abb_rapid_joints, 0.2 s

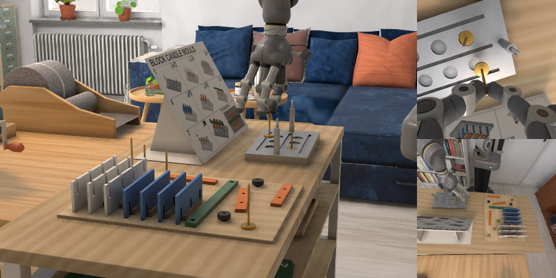R joints 44 25 30 110 -23 58 -106, 539 -136 917, 2 11 -99, 19 98 11, 0, tips 0 -13 175, 30 94 176, 0 9 178, -30 96 176. Torso joints 696. Camera -26 1428 1264, 41 -87 -26, -90 -43 -1
MoveAbsJ [44.3,24.9,30.1,109.7,-23.3,57.8,-106.0], vmax, fine, tool0;
g_MoveTo 0.0;
Set_thumb [0.0,-12.9,175.2];
Set_index [30.3,94.4,176.0];
Set_middle [0.0,9.2,177.5];
Set_ring [-30.3,96.0,175.7];
Set_torso [695.9];

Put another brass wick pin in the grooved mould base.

MoveAbsJ [44.4,26.6,29.2,109.9,-23.8,55.7,-105.7], vmax, fine, tool0;
Set_thumb [0.0,-3.5,171.1];
Set_index [30.3,94.7,175.8];
Set_middle [0.0,-7.6,169.8];
Set_ring [-30.3,96.4,175.5];
